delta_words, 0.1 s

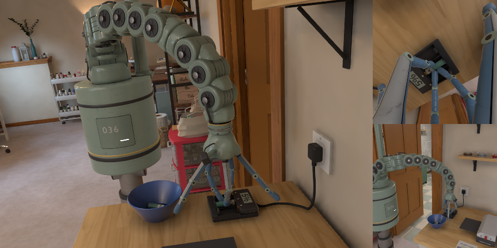R 55 459 727, -1 100 0, -9 0 100, 11, tips 0 -12 189, 131 -43 172, 7 9 189, -7 9 189, -126 -41 176. Camera 488, -3 31 95, 99 11 0

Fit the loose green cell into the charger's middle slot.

R up 1 tipaway 0 open 17t500490504i508498494m505506503r495507503l486495487
